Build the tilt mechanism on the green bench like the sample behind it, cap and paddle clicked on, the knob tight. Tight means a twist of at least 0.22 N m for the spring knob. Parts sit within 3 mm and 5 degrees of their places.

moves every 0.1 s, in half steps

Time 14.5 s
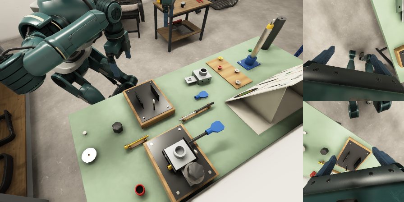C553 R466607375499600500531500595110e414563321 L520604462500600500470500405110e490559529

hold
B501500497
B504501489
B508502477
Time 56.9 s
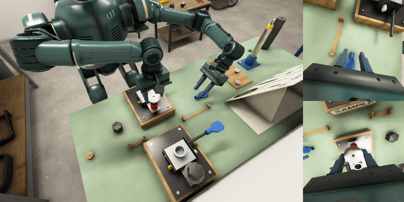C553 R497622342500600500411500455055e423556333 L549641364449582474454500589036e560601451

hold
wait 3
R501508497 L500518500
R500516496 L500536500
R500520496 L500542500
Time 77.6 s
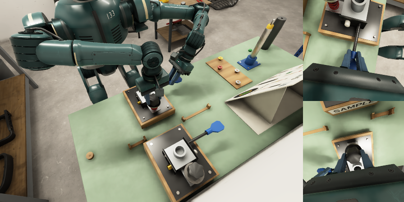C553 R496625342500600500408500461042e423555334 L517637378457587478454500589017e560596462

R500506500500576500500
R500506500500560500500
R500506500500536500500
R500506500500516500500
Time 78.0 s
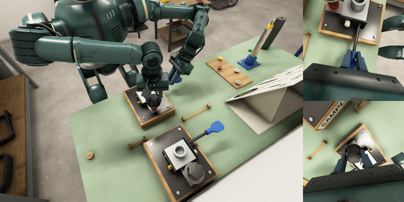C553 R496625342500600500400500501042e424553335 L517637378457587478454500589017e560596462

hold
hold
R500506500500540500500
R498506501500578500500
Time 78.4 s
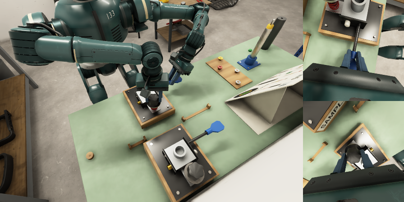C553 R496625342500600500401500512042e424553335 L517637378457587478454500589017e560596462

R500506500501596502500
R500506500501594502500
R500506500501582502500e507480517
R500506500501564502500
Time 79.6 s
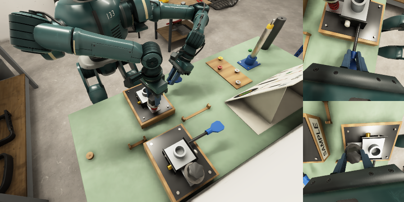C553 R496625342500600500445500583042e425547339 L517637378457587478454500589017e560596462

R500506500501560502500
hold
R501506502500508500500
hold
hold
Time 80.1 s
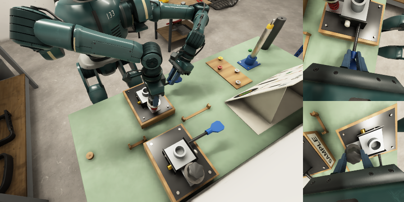C553 R496625342499600500467500594041e426546341 L517637378457587478454500589017e560596462

R501506502500504500511
hold
hold
R502500499
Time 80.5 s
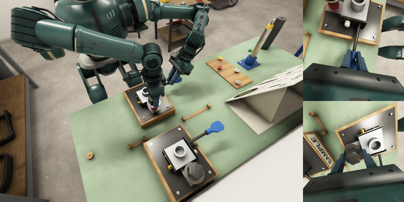C553 R496626342499600500468499595052e426546341 L517637378457587478454500589017e560596462

hold
hold
hold
R500500500500452500500
R500500500500406500500
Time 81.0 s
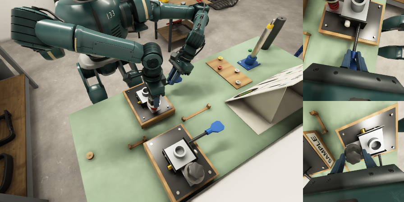C553 R496626342499600500458500591052e426546340 L517637378457587478454500589017e560596462

R499500498502382499500
R499500498502382499500
R500500500500380500500
R501500502500380500500
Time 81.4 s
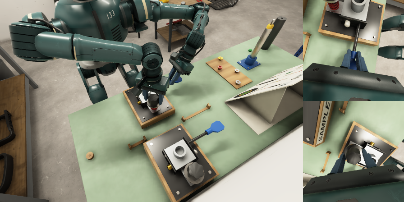C553 R496626342499600500404499529052e424552336 L517637378457587478454500589017e560595462

R500500500500382500500
R499500498500382500500
R500500500500382500500
R500500500500380500500
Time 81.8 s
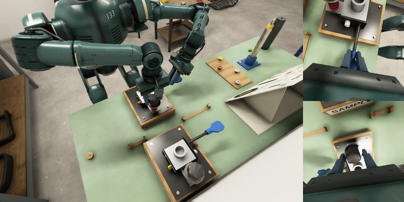C553 R496626342499600500415499448052e423557333 L517637378457587478454500589017e560596462

R502500499502382499500
R500500500502382499500
R500500500502380499500e497510495
R500500500500382500500
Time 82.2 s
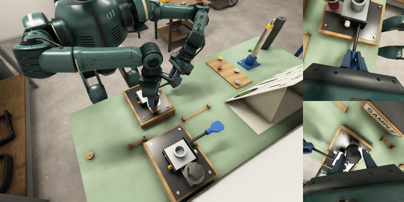C553 R496626342500600500483500401052e423560331 L517637378457587478454500589017e560596462

R500500500500382500500
R500500500500380500500
R500500500499382498500
R500500500502380499500
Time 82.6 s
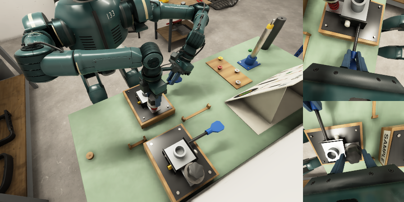C553 R496626342500600500562500422052e423564330 L517637378457587478454500589017e560596462

R500500500502380499500
R502500499500382500500
R500500500500382500500
R500500500500382500500
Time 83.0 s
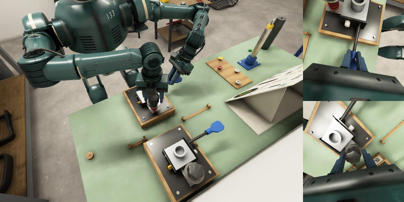C553 R496626342500600501600500495052e423567329 L517637378457587478454500589017e560596462

R500500500500380500500
R500500500500388500480
R500500500500428500500
hold
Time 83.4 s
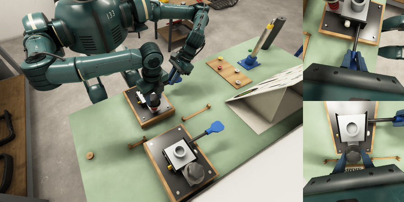C553 R496626342499600501578500563042e423570329 L517637378457587478454500589017e560596462

hold
hold
hold
R500502500500544500500e499486503
R500502500500584500500
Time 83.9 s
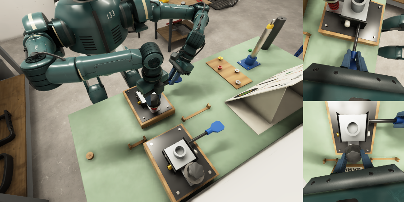C553 R496626342499600501583500556041e423569329 L517637378457587478454500589017e560596462

R500502500500590500500
R500502500500570500500
R501502497500542500500
R500502500
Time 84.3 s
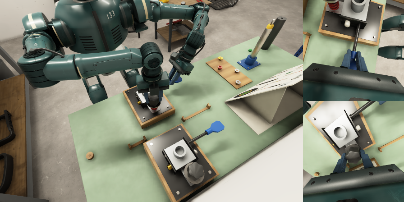C553 R496626342499600501599500512042e423567329 L517637378457587478454500589017e560596462

hold
hold
R500502500500538500500
R500502500500576500500
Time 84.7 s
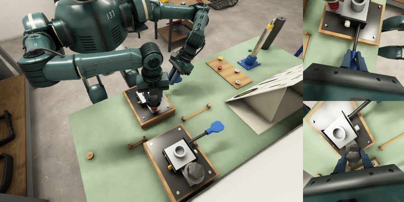C553 R496626342500600501600500502041e423567329 L517637378457587478454500589017e560596462

R500502500500596500500
R502502499500598500500
R500502496500586500500
R499500498500566500500
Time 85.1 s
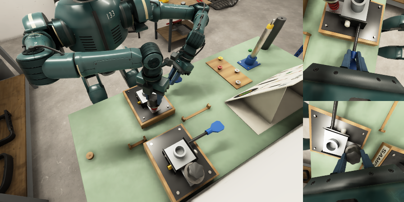C553 R496626342500600501582501443041e423565330 L517637378457587478454500589017e560596462

R500500500500540500500
hold
hold
hold
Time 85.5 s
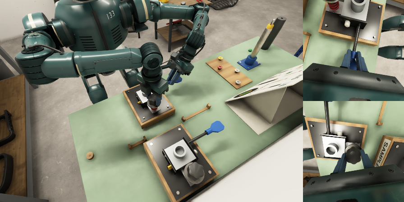C553 R496626342500600501572501431041e422565330 L517637378457587478454500589017e560596462

R500500500500504500513 L503500501
L506500503
hold
L506500503
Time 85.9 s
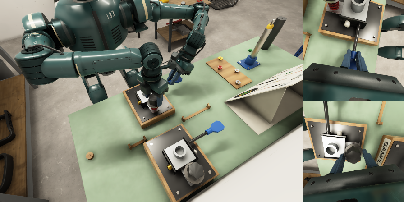C553 R496626342500600501571500430054e422565330 L517637378456587477454500589017e560595463

hold
hold
L506500503500500500514
hold
hold
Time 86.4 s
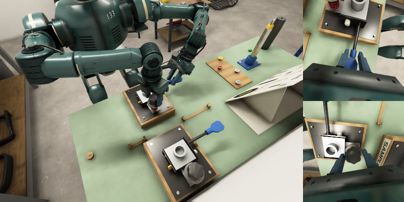C553 R496626342500600501571500430054e423564330 L518637378456587478454500589031e560595463

hold
R500494500 L502494499
R500480500 L504482502
R497456499 L512460509
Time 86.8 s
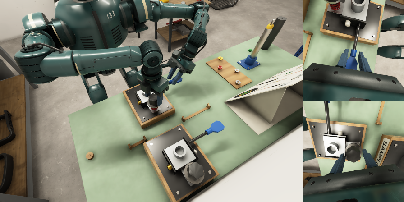C553 R496623342500600501571501430054e422564330 L518634379456587478454500589031e560595463

R492432498 L522438517
R474420495 L531426526
R448422491 L537424536
R435430487 L539428540
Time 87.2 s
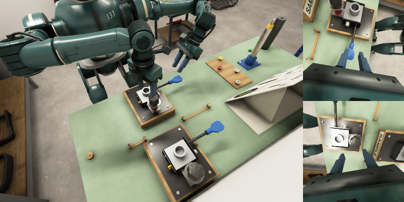C553 R489607341500600501571500430054e417556329 L525619385456587477454500589031e559589469

R434442486 L537438539
R447458489 L529452529
R464472493 L518468519
R479482496 L512482512502500499500
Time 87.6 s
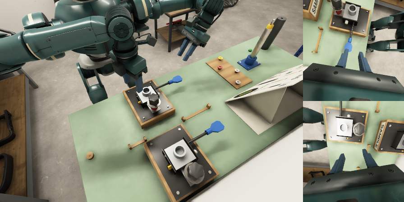C553 R479599339500600501571500430054e406552327 L530610390456587477454500589031e558584474

R492492498 L507492505
R497498499
hold
L500500500
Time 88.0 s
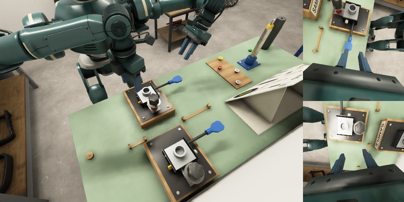C553 R479598338500600501571501430054e405552326 L531610391456587478454500589031e558584474

hold
hold
hold
hold
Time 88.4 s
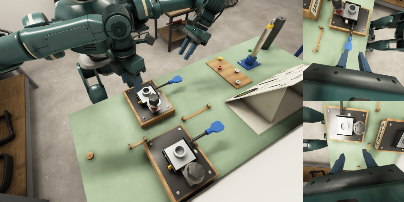C553 R479598338500600501571501430054e405552327 L531610391456587478454500589031e558584474

hold
hold
hold
hold
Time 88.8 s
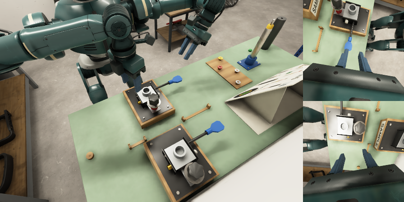C553 R479598338500600501571501430054e405552327 L531610391456587478454500589031e558584474

done
